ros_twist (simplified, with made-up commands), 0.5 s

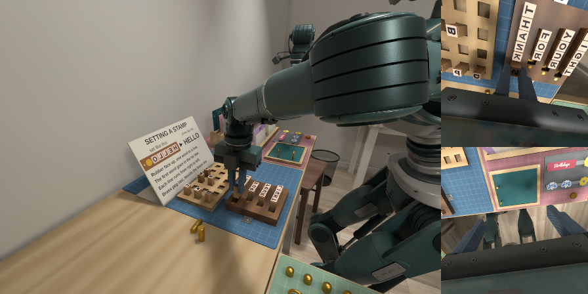R 331 -118 231, 0 0 -100, 0 -100 0, 110. L 426 261 60, 0 0 -100, -100 10 0, 15. Base. Camera 281 717 387, 35 -84 -40, -92 -38 -1

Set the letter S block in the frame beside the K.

right_twist: {linear: {x: 0.000, y: 0.000, z: 0.000}, angular: {x: 0.00, y: 0.00, z: 0.00}}
right_gripper: {position: 0.110}
left_twist: {linear: {x: 0.001, y: -0.003, z: -0.017}, angular: {x: 0.00, y: 0.00, z: 0.00}}
left_gripper: {position: 0.000}
cmd_vel: {linear: {x: 0.000, y: 0.000}, angular: {z: 0.000}}
